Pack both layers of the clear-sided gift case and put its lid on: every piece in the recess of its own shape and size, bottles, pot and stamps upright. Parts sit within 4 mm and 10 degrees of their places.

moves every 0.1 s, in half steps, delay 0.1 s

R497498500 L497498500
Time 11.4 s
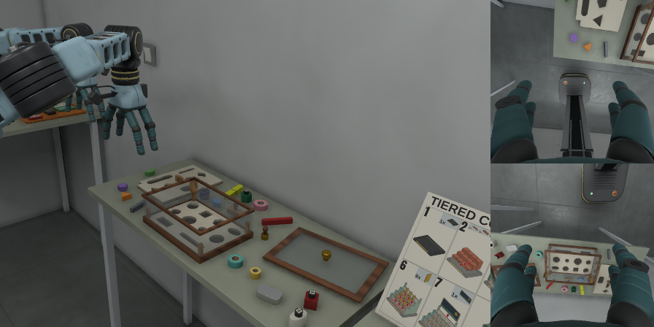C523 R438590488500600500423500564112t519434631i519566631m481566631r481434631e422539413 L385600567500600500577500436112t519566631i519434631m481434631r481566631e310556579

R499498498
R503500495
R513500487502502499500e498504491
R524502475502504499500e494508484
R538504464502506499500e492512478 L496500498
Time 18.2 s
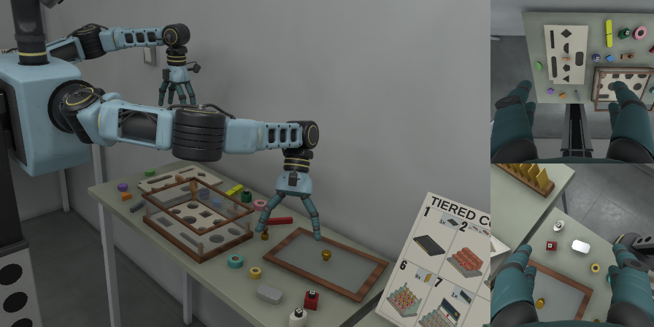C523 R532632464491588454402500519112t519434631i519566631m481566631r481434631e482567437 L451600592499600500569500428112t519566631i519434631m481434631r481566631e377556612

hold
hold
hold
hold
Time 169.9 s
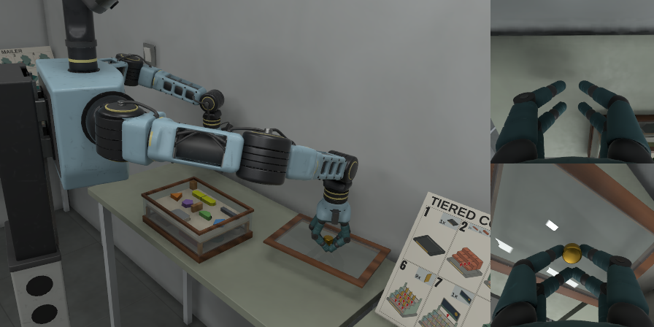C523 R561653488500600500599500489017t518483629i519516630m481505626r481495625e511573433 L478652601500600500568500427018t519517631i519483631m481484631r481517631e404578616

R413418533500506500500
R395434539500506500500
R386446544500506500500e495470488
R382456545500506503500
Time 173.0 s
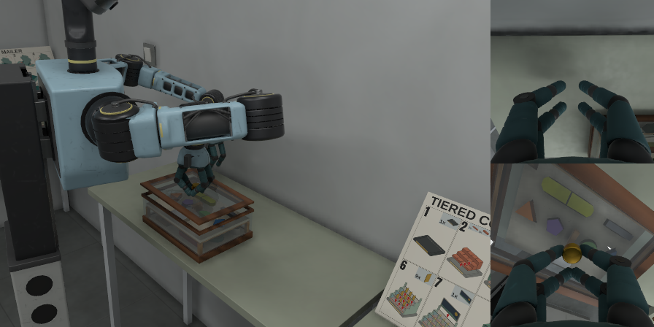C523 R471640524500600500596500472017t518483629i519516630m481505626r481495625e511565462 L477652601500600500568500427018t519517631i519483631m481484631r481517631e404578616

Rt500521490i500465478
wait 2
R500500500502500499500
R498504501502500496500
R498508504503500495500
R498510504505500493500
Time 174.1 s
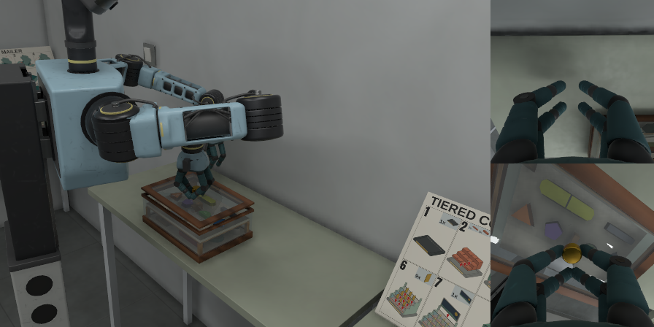C523 R471644525503600502596498472017t518483629i519516630m481505626r481495625e511566464 L477652601500600500568500427018t519517631i519483631m481484631r481517631e404578616

R499508493
R500504490
R499500486
R499500486
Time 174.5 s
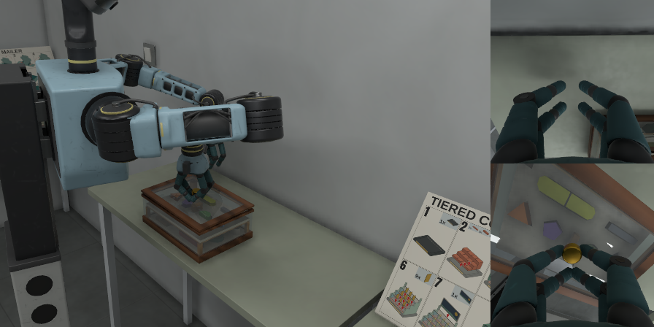C523 R471645524503600502596498472017t518483629i519516630m481505626r481495625e511567463 L477652601500600500568500427018t519517631i519483631m481484631r481517631e404578616

R500500490498502501500
R499504496
R499506498496500501500
R498506501494500499500
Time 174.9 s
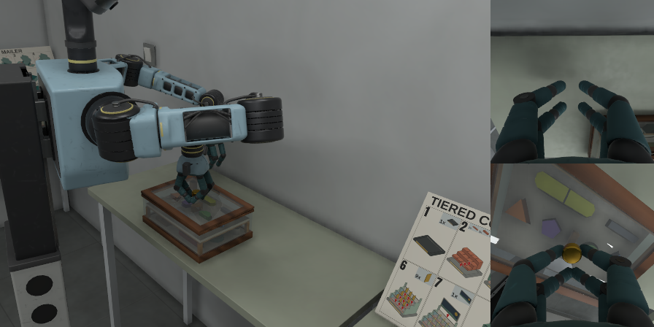C523 R471646524503600501596498471017t518483629i519516630m481505626r481495625e511568463 L477652601500600500568500427018t519517631i519483631m481484631r481517631e404578616

R498504501
R498502501
R498502501
hold
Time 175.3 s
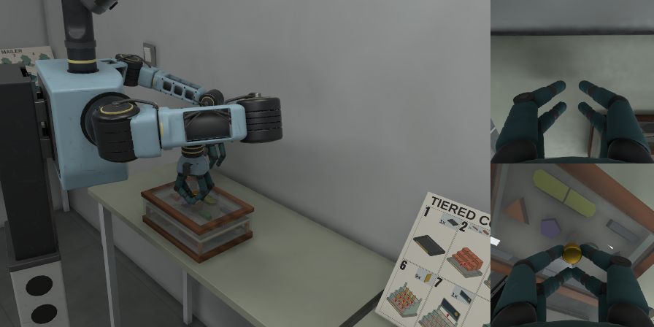C523 R471646524503600499596497471017t518483629i519516630m481505626r481495625e510568464 L477652601500600500568500427018t519517631i519483631m481484631r481517631e404578616

hold
R500504500t500516494i500472485m500485491r500515491 Lt500506500i500494500m500493500r500506500
Rt500506498i500490496m500495497r500505497 Lt500518500i500482500m500481500r500518500
Rt500499500i500501500m500501500r500499500 Lt500522500i500477500m500477500r500522500
Rt500497500i500503500m500503500r500497500
Rt500495500i500504500m500504500r500496500 Li500490500
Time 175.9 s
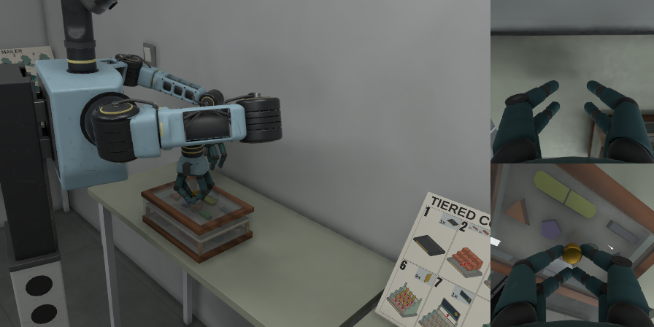C523 R471646524503600500596497471020t518482629i519518630m481507626r481493626e510568464 L477652601500600500568500427054t519536631i519466631m481466631r481534631e405578616

Rt500488501i500511500m500516503r500485503
Rt500485502i500513501m500518504r500483504 Lr500502500
Rt500484502i500513501m500516504r500485504
Rt501486503i500505501r500490503
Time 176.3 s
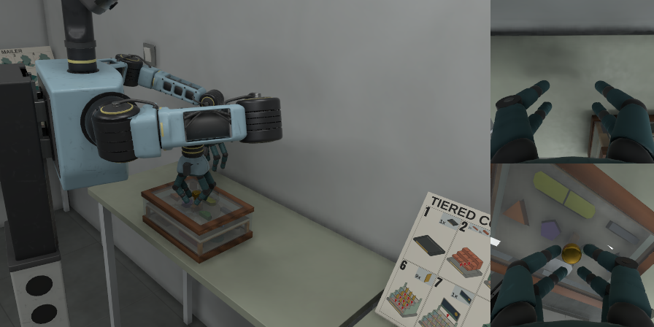C523 R471646524503600500596497471038t518474629i519528631m481521629r481479629e510568464 L477652601500600500568500427064t519540631i519460631m481460631r481540631e405578616

Rt501488502i500500501m500505501r500492502
Rt501490502i500498500m500503501r500492502
R496506498t500499501m500500501r500498501
Rt500506499i500492498m500493499r500506499
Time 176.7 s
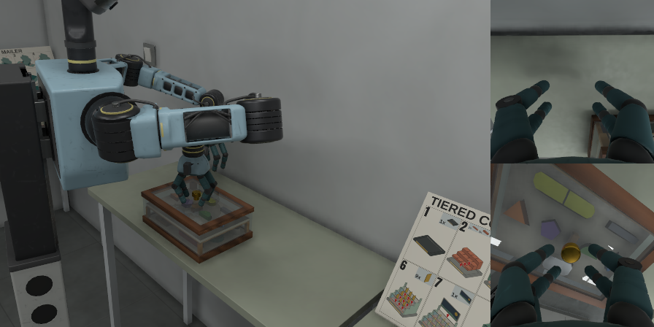C523 R471646524502600500596498471048t519466631i519530631m481528631r481473631e511568464 L477652601500600500568500427064t519540631i519460631m481460631r481540631e405578616

Rt500512498i500486497m500485496r500513497
Rt500514498i500483496m500484495r500515496
Rt500509499i500490498m500493498r500507498
Rt500495502i500510502m500513503r500487503
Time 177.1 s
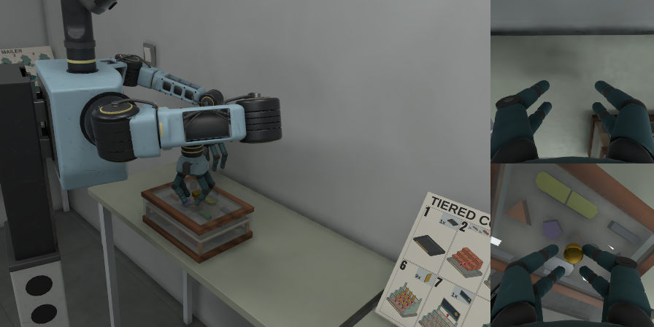C523 R471646524502600500596498471026t519477629i519520629m481514628r481485628e510568464 L477652601500600500568500427064t519540631i519460631m481460631r481540631e404578616

Rt500491502i500513502
Rt499490503
R497500497t499490502i500504501r500491502
R496496498t500487501i500503500m500506500r500487501
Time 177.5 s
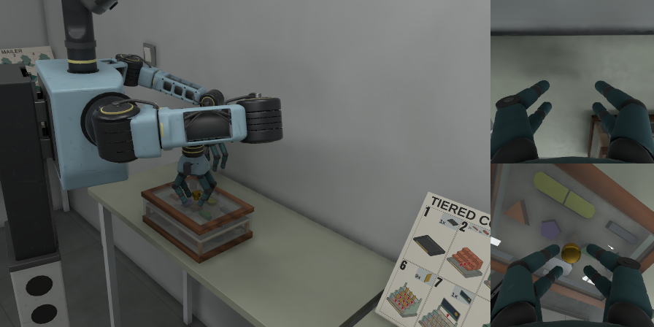C523 R471646524503600500596497471040t518474631i519530631m481527631r481476630e511568464 L477652601500600500568500427064t519540631i519460631m481460631r481540631e405578616

R496478498t500478500i500510500m500513500r500479500
R497456497t500480499r500479499e499472496
R497428497t500494500m500508500r500492500
R500410497t500504500r500501500
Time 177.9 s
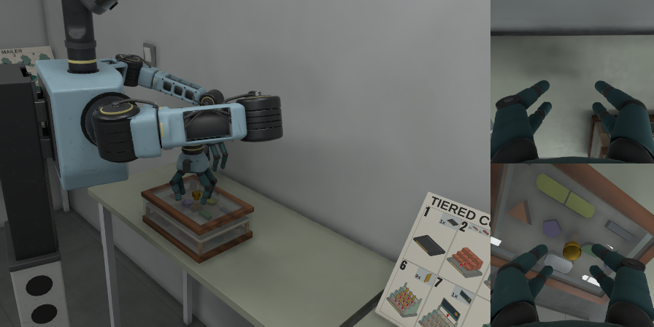C523 R471642524503600499596497471070t518452631i519538631m481538631r481456631e510564463 L477652601500600500568500427064t519540631i519460631m481460631r481540631e404578616

R499400498t500507500
R499400498t500505500
R499414498r500502500
R500434497
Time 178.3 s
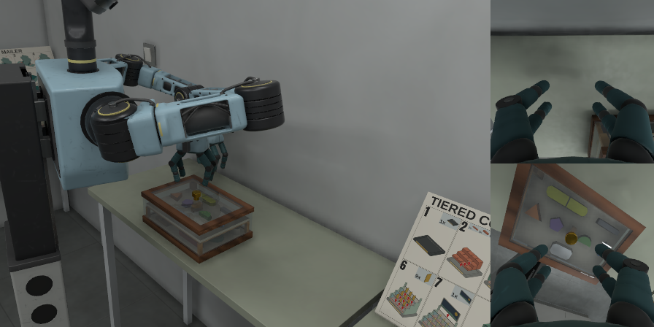C523 R471626524503600500596497471066t518459631i519540631m481540631r481458631e510557461 L477652601500600500568500427064t519540631i519460631m481460631r481540631e404578616

R500458497
R500476497
R499488498
hold
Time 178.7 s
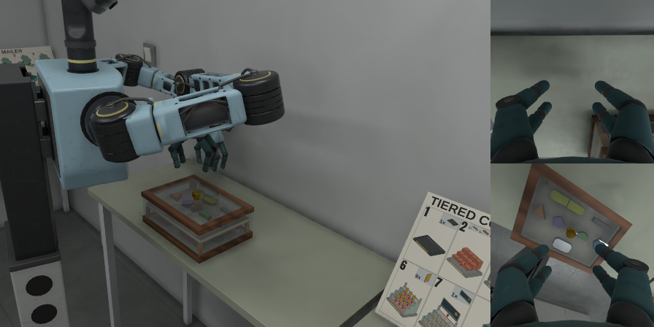C523 R471619524503600499596497471065t518459631i519540631m481540631r481459631e509555460 L477652601500600500568500427064t519540631i519460631m481460631r481540631e404578616

hold
hold
hold
hold
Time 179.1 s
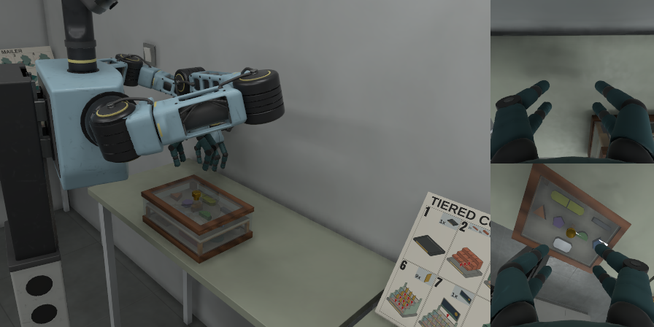C523 R471618524503600499596497471065t518459631i519540631m481540631r481459631e509555460 L477652601500600500568500427064t519540631i519460631m481460631r481540631e404578616

hold
hold
hold
hold
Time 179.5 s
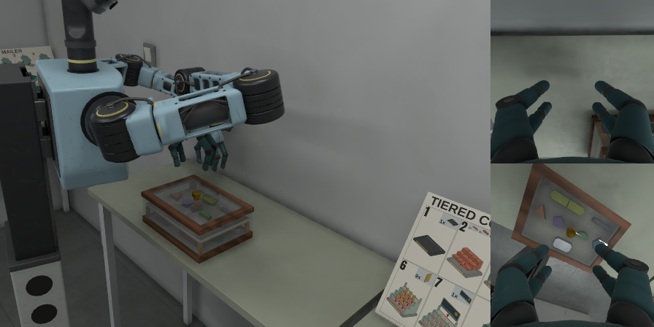C523 R471618524503600499596497471065t518459631i519540631m481540631r481459631e509555460 L477652601500600500568500427064t519540631i519460631m481460631r481540631e404578616

hold
hold
hold
hold
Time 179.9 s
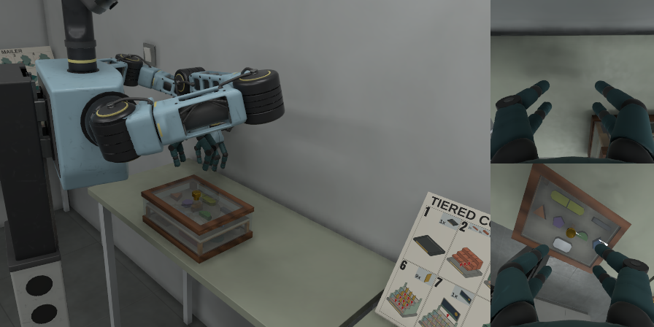C523 R471618524503600499596497471065t518459631i519540631m481540631r481459631e509555460 L477652601500600500568500427064t519540631i519460631m481460631r481540631e404578616

done
